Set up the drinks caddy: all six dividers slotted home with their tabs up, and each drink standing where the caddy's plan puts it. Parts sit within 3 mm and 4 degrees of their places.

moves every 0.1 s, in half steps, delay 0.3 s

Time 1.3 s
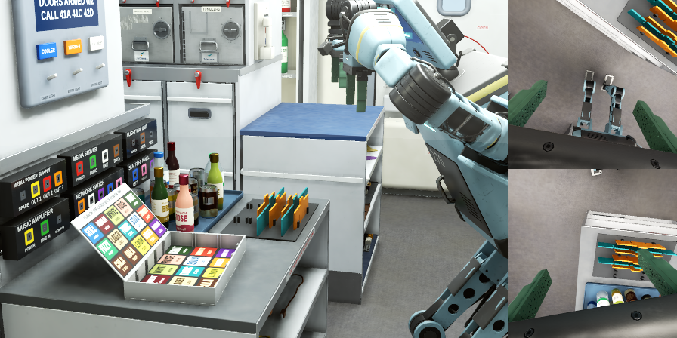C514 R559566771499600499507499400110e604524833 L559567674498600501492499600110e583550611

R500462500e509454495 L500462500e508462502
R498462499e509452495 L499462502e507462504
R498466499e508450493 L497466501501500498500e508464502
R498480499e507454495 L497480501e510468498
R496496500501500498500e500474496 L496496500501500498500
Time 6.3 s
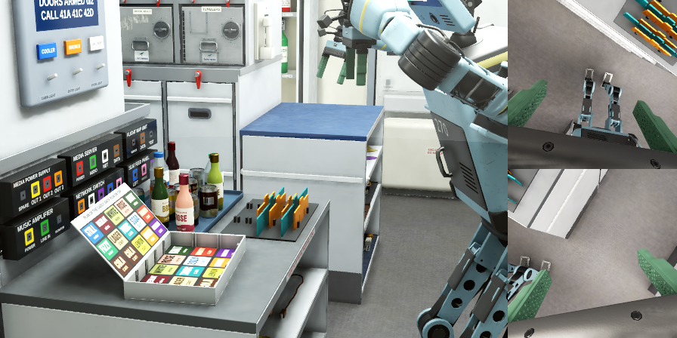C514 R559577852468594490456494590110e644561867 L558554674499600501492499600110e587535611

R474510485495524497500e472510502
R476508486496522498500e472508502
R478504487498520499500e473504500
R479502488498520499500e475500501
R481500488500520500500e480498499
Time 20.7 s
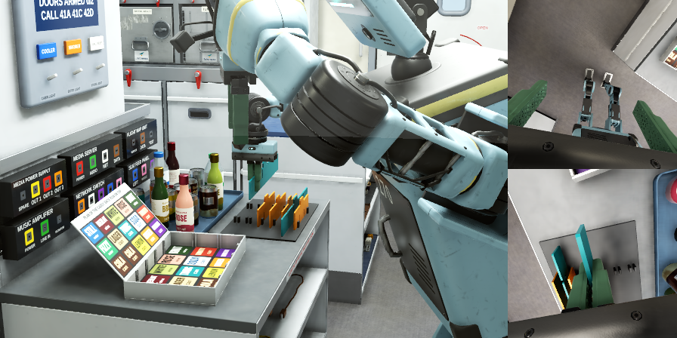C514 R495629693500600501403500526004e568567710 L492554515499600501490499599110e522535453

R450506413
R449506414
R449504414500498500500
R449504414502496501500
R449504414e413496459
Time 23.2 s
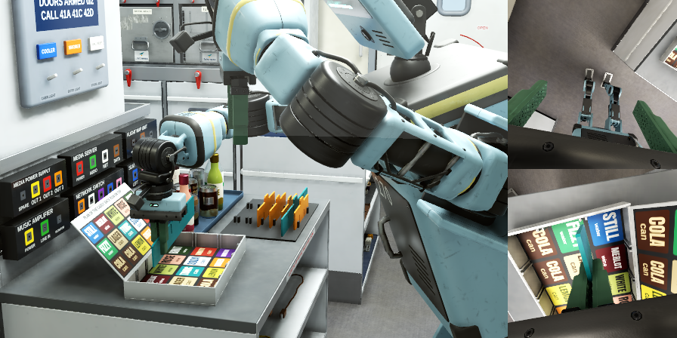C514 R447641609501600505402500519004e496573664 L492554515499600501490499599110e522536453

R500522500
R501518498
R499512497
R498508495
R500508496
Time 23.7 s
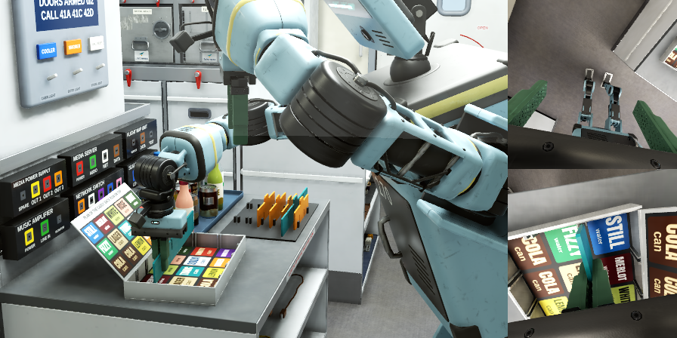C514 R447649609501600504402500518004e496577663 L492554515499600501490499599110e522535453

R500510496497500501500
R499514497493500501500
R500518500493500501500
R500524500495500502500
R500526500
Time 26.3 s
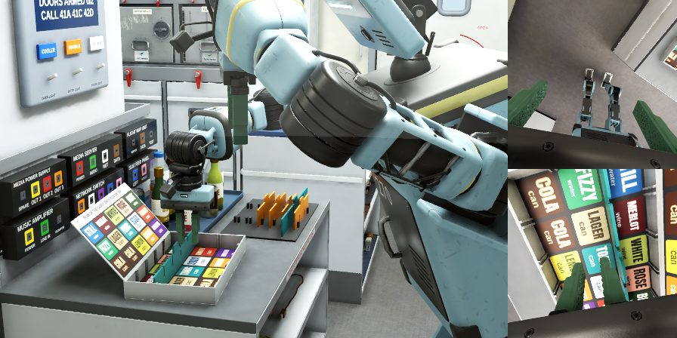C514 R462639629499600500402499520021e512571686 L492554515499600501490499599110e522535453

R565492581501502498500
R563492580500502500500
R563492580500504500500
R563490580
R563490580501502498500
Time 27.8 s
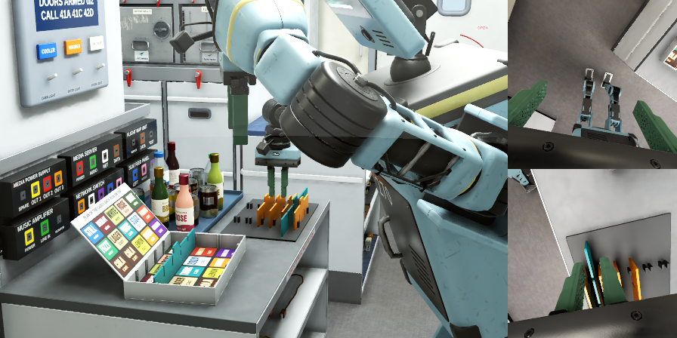C514 R516631698500600500404500527021e593567707 L492554515499600501490499599110e522535453

hold
hold
hold
R498512499
R498524499500502500500
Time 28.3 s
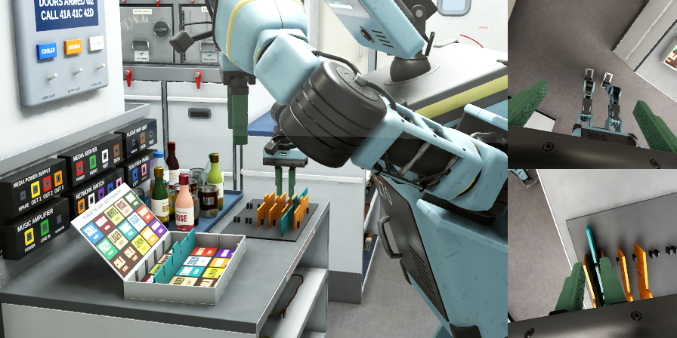C514 R518633701500600500404500528021e594567706 L492554515499600501490499599110e522535453

R500540500
R500552500e487508503
R500554500
R500550500
R500546500
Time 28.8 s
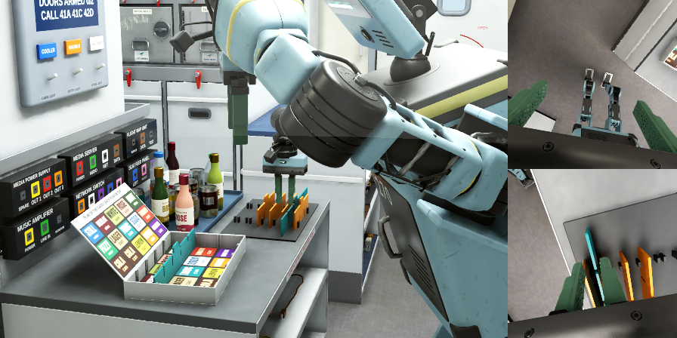C514 R518641701500600500404500528021e592567707 L492554515499600501490499599110e522535453

R500544500
R500538500
R500528500
R500514500
R500504500
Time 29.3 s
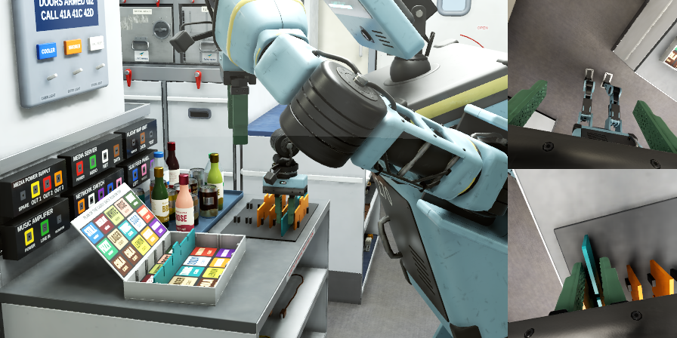C514 R518654701500600500404500528021e588567708 L492554515499600501490499599110e522535453

hold
R500500500500500500480
hold
hold
hold
hold
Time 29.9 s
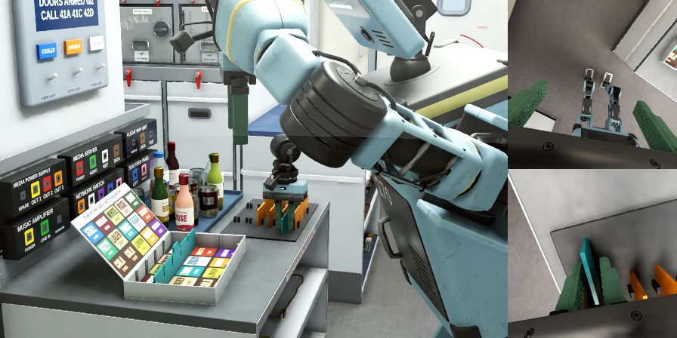C514 R518656701500600500404500528006e587567708 L492554515499600501490499599110e522536453

hold
R500488500e505506498
R500474500e513504497
R500454500e518500495
R502438501e521496495
R502432501e521496495
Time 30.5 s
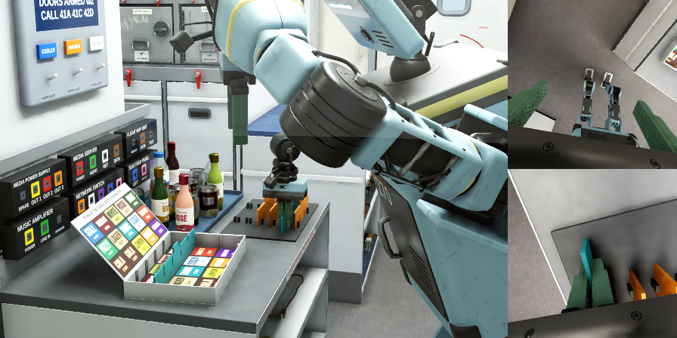C514 R518653701500600500404500528004e589568708 L492554515499600501490499599110e522535453

R500432500e518496495
R500450500e506502496
R500468500
R500484500
hold
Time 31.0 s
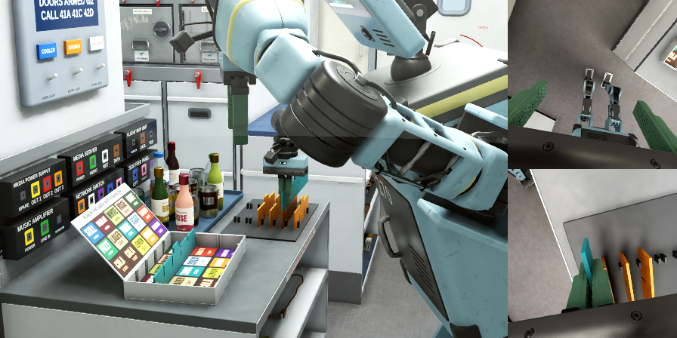C514 R518637701500600500404500528004e594567707 L492554515499600501490499599110e522536453

hold
hold
hold
R498486499
R496470494
R487458476
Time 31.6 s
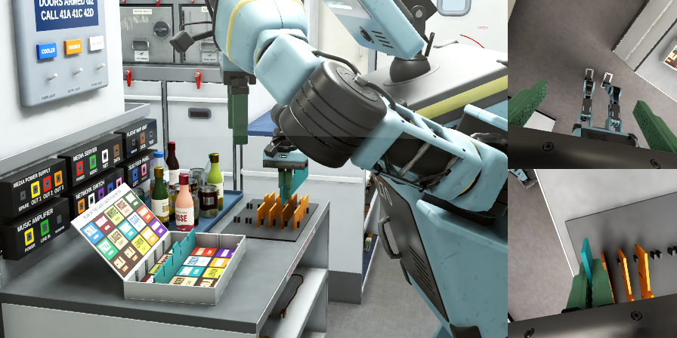C514 R518635701500600500404500528004e594567706 L492554515499600501490499599110e522536453

R474456454503498499500
R461474429
R452496416501498498500e428506515
R448506412501496498500e415508514
R449508410503496499500
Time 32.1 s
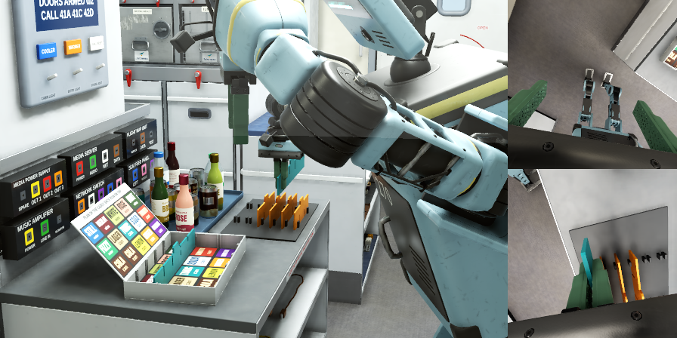C514 R513626691500600500404500528004e588566708 L492554515499600501490499599110e522536453

R450510408
R449508410502498501500
R449510410502496501500
R450510413e393504478
R450510413500498500500e393500469
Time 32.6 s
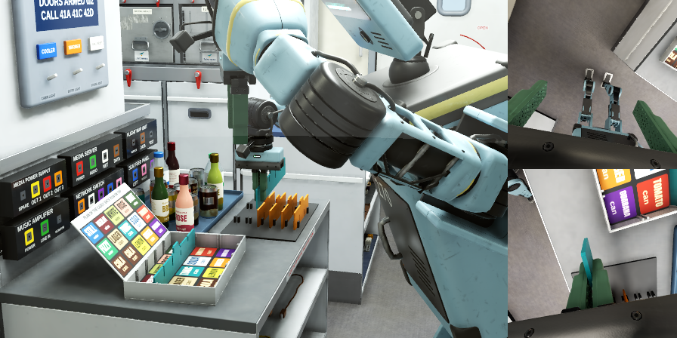C514 R498628666501600502403501525004e560568709 L492554515499600501490499599110e522536453

R448508412502496501500e391502459
R449508410e394502452
R449508410500498500500
R448508412500496500500
R449510410502496501500
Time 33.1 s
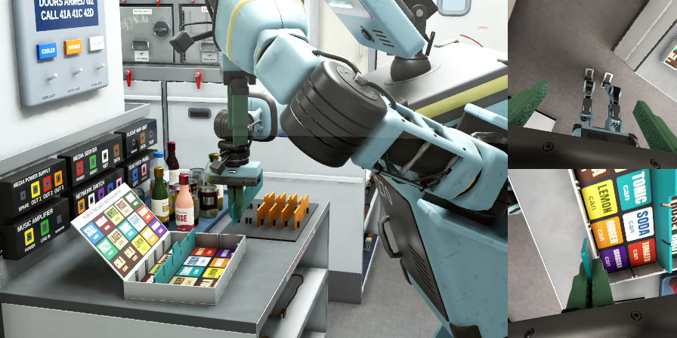C514 R486630643501600503403500523004e536568703 L492554515499600501490499599110e522535453

R450510411
R449508410503498499500
R450506415
R459506426502496501500
R469506445
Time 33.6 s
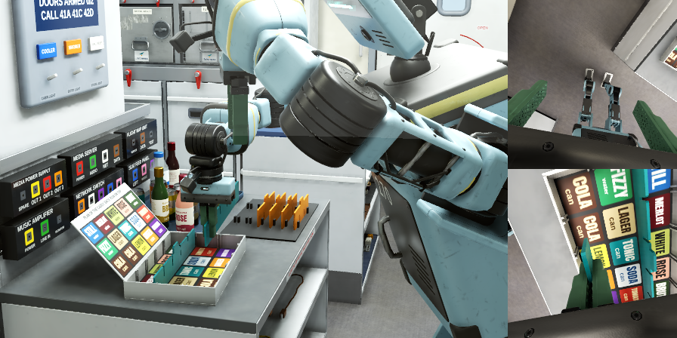C514 R470633616502600504402501520004e507571680 L492554515499600501490499599110e522535453

R481504466
R490502484
hold
hold
R500516500497500501500e503500504
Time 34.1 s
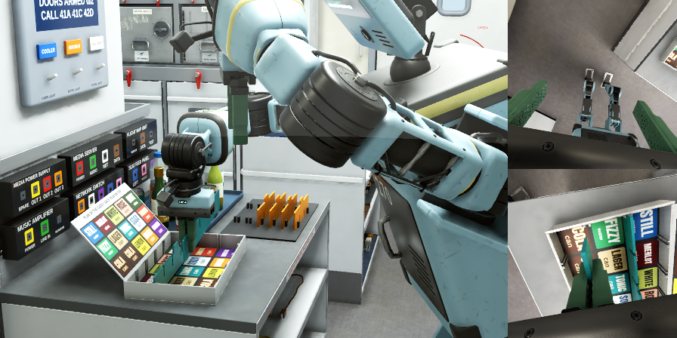C514 R463635602501600505402500518004e498572667 L492554515499600501490499599110e522535453

R500534500
R502544501497500501500
R502546501
R500538500
R498528499
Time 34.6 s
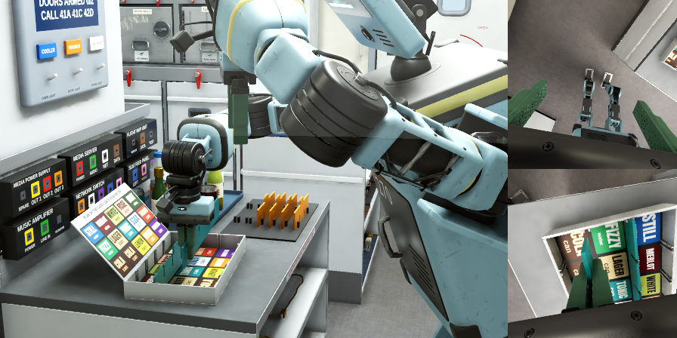C514 R463640602501600503402500518004e498573668 L492554515499600501490499599110e522535453

R500522500
R500518500
R499512497
R499508493
R498508495500500500500
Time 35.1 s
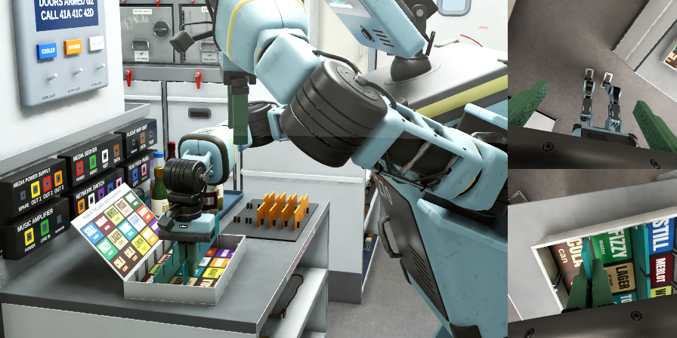C514 R463649602501600503402500518004e499579667 L492554515499600501490499599110e522535453

R500510496496500500500
R499512497493500501500
R500516500495500502500
R500522500495500502500
R500526500
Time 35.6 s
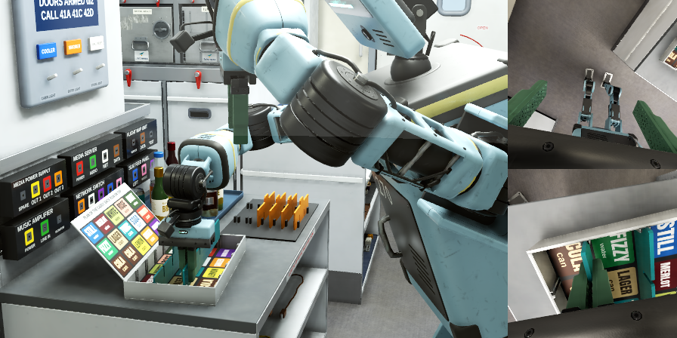C514 R463652602501600500402501518004e499580667 L492554515499600501490499599110e522535453

R500518500
hold
hold
hold
R500502500497500501517
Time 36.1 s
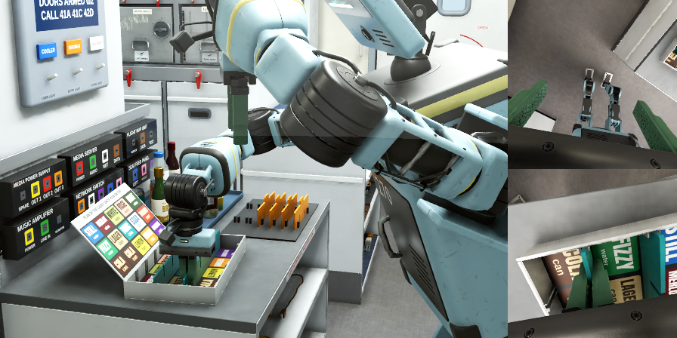C514 R463657602500600499402500518004e500583667 L492554515499600501490499599110e522535453

hold
hold
hold
R500490500
R500476500
R499454502
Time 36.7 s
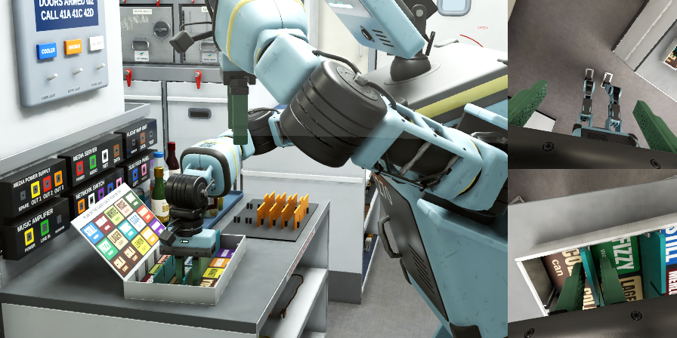C514 R463657602500600498402500518021e500583668 L492554515499600501490499599110e522535453

R502428505
R512418521
R523422547e527456549
R534442571500502500500
R541468587
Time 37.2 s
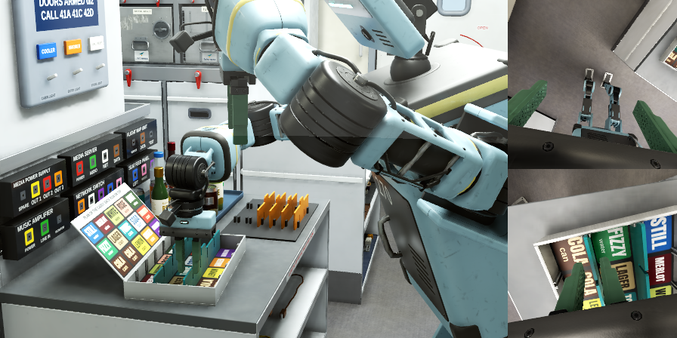C514 R464642604499600498402500518021e501576672 L492554515499600501490499599110e522535453

R544486596501502498500
R546496596
R546498596501502498500
R546498596
R546498596
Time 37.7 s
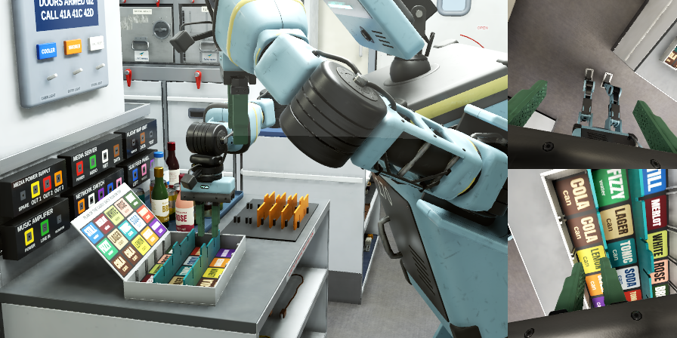C514 R473633625499600498402500520021e514571688 L492554515499600501490499599110e522536453

R546498596500502500500
R544498596
R544498596
R547498595501502498500
R547498595
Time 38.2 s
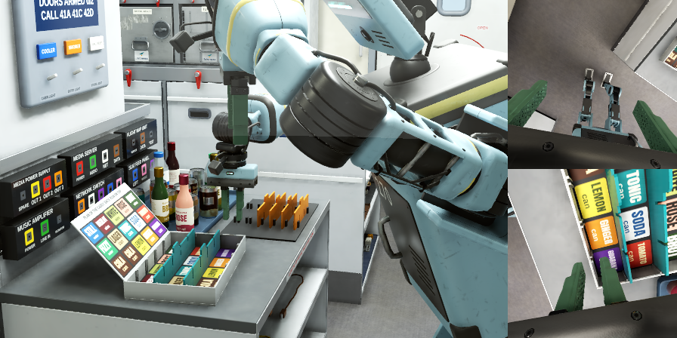C514 R487633655499600498402500522021e546569706 L492554515499600501490499599110e522536453

R545498598500502500500
R545498598500502500500e588496503
R544498596e577500498
R544498596500502500500e574498494
R544498596e564496492
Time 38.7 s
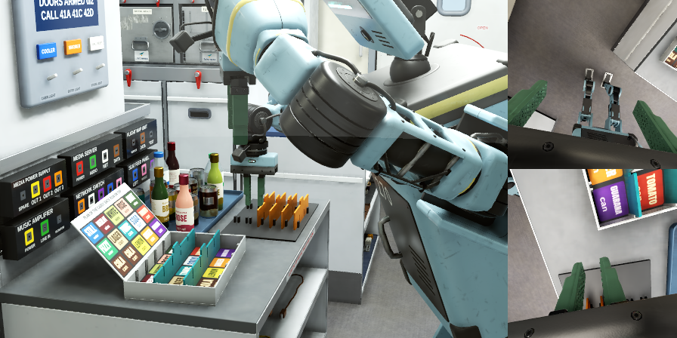C514 R499632679500600498403500523021e567566710 L492554515499600501490499599110e522536453

R544498596501502498500e558496491
R544496596e545496491
R546498596500502500500e543498490
R545498594500502500500e536498491
R542498590e523498494
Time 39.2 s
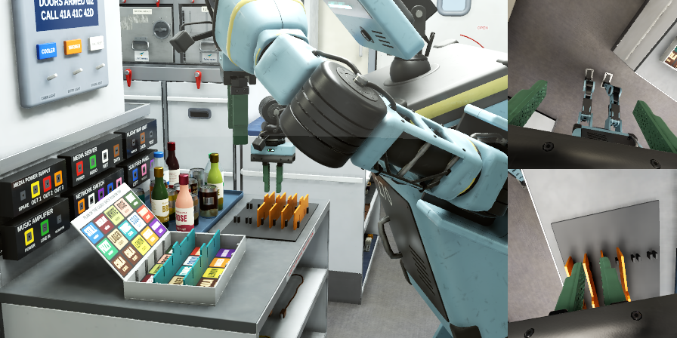C514 R513631709500600498403500525021e589566708 L492554515499600501490499599110e522535453

R532504570e513500495
R518514540
R507514517502502501500
R502506505
hold
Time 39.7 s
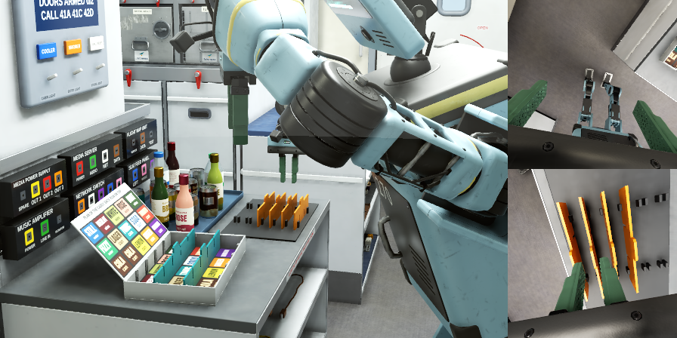C514 R522632729500600498403501525021e595566706 L492554515499600501490499599110e522536453

hold
R499516502501500498500
R499534502
R499552502501502498500
R499562502
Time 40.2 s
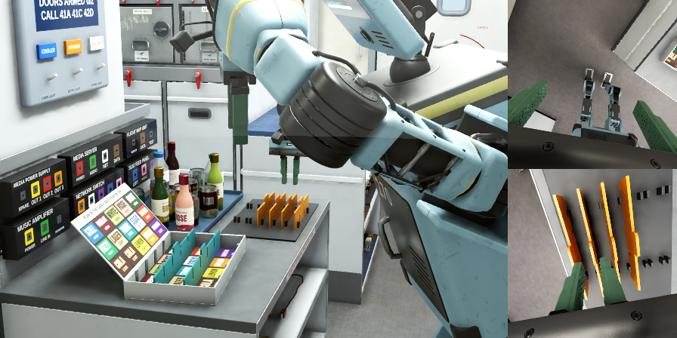C514 R523634730500600499403500526021e595565706 L492554515499600501490499599110e522536453

R498564499e484512505
R498558499e487512505
R500546500e485506504
R502536501e490504502
R500520500
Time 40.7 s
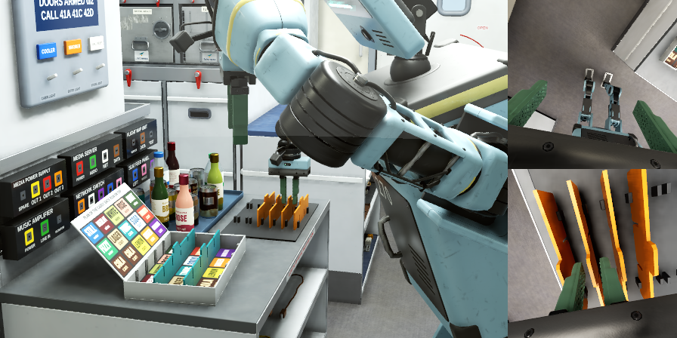C514 R522650730501600499404501527021e590567708 L492553515499600501490499599110e522535453

R498504499
hold
R500500500500500500480
hold
hold
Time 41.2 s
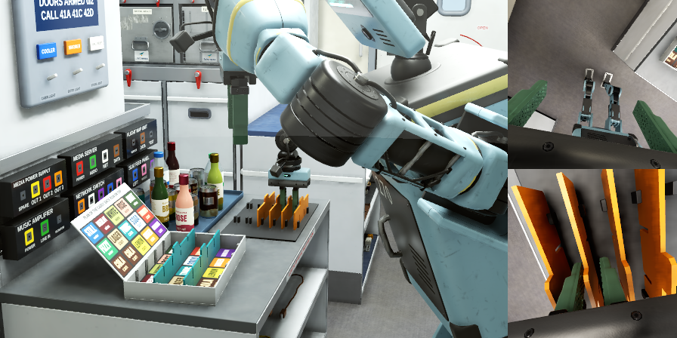C514 R523655730501600499404501527021e588568708 L492554515499600501490499599110e522535453

hold
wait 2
R500484500
R500466500
R500444500
R501428498e523494494
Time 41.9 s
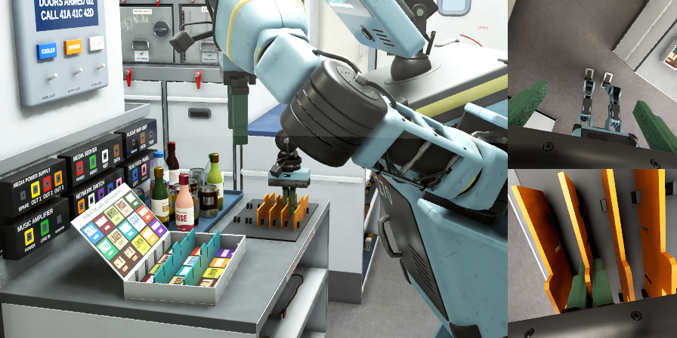C514 R523655731501600499404501527004e589568708 L492554515499600501490499599110e522535453

R500414496e523496494
R493410488500504500500e513494495
R480424463501514498500e503492499
R464444438501522498500e489496504
R452468421503528499500e471498508
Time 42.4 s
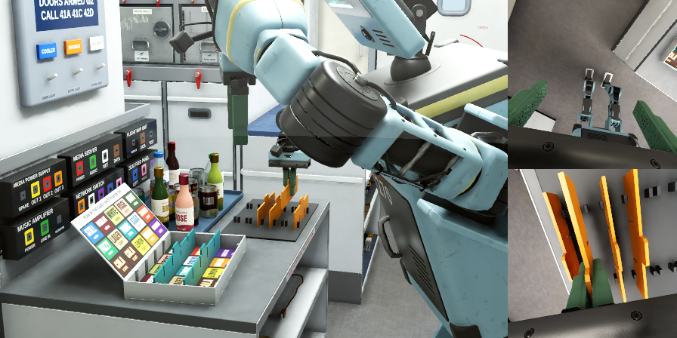C514 R522636730500600499404500528004e594566706 L492554515499600501490499599110e522535453

R450490413503532499500e464500509
R450498408501532498500e453502510
R450498408500532500500e444504510
R448498407500534500500
R450498411501534498500
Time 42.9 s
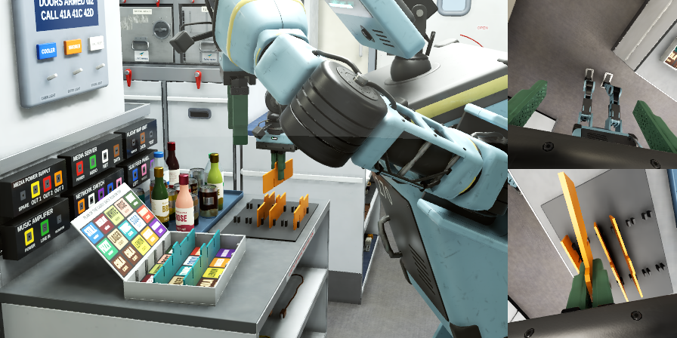C514 R511625710501600501413500550004e586565708 L492554515499600501490499599110e522536453

R449500410501534498500
R447498409500532500500
R449498410500532500500
R450498408501534498500
R450498411501534498500
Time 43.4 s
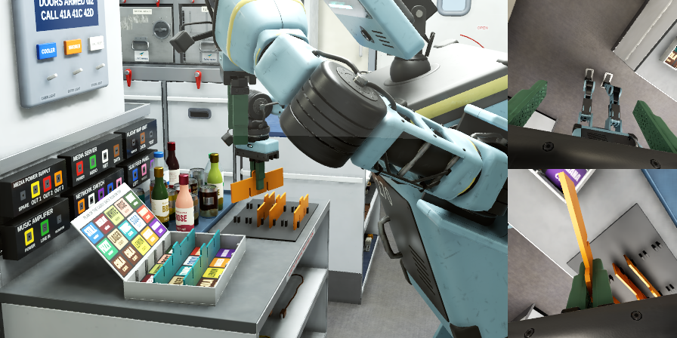C514 R497625685503600502433501574004e566566710 L492554515499600501490499599110e522536453

R449498410501534498500
R450496408501532498500e402502467
R450496408500532500500e404498459
R447498409502534501500e407500454
R449500410501534498500
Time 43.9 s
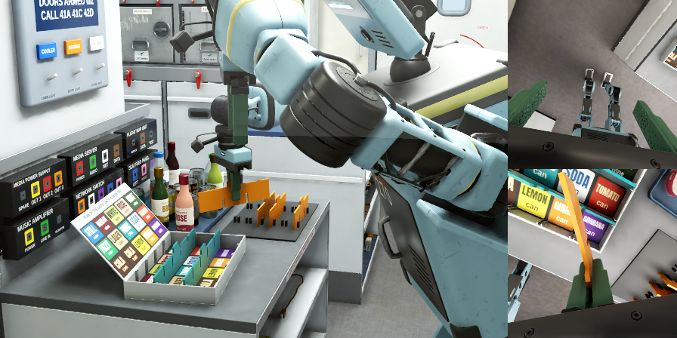C514 R483625659505600501460501591004e539569704 L492554515499600501490499599110e522535453

R449496410500532500500
R449496410500532500500
R450498408500532500500
R450500408500532500500
R454508417500530500500
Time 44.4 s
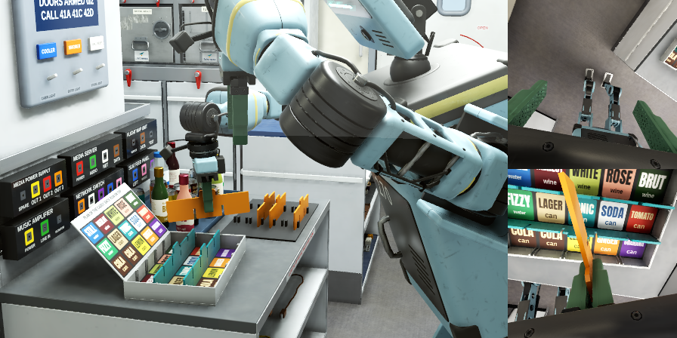C514 R469624633506600501490500599004e515569688 L492554515499600501490499599110e522535453

R461516429498526499500e452502438
R477524457498516499500
R490526484
R499518497
R500508500
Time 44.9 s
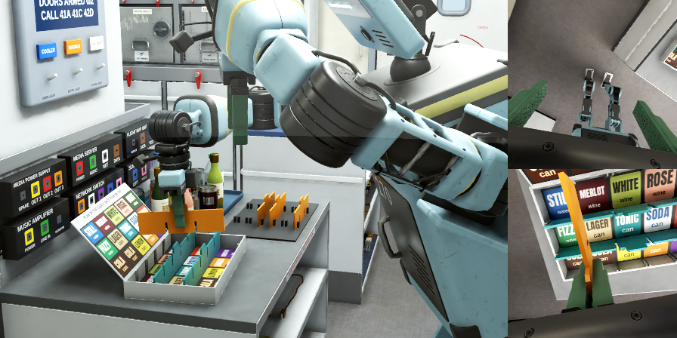C514 R457626611508600499517500599004e500571672 L492554515499600501490499599110e522536453

hold
hold
R499518502502502501500
R499536502
R500546500
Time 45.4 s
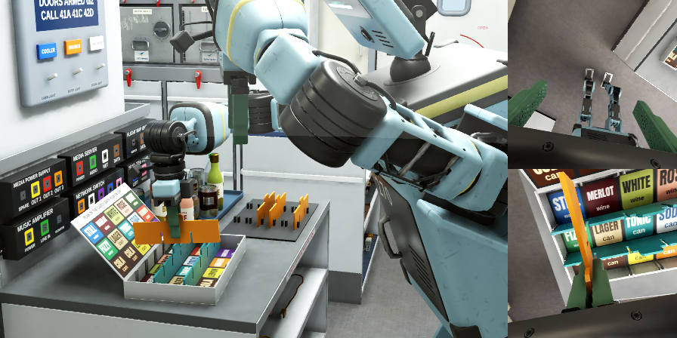C514 R456630610507600498518501598004e500572671 L492554515499600501490499599110e522535453

R498544499
R500538500
R500530500
R500524500
R500522500
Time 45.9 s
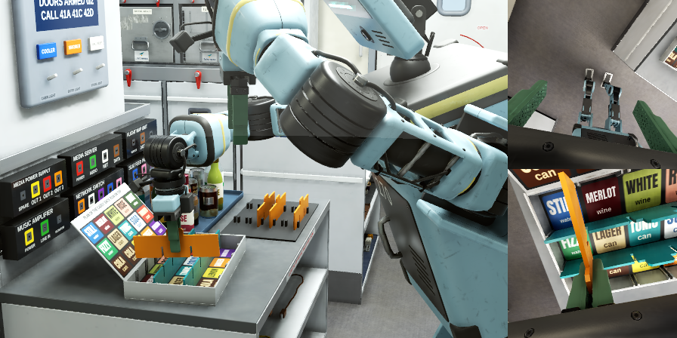C514 R456640610507600499519500598004e500577670 L492554515499600501490499599110e522536453

R500520500
R500518500
R496512500
R493508501
R495508502501500503500
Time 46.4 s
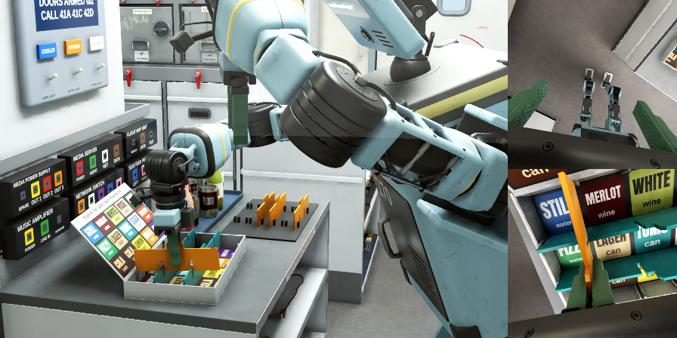C514 R456646610507600499519500598004e500579670 L492554515499600501490499599110e522536453

R495514502501500507500
R497522501500500509500
R500526500500500509500
R500530500501500507500
R500528500
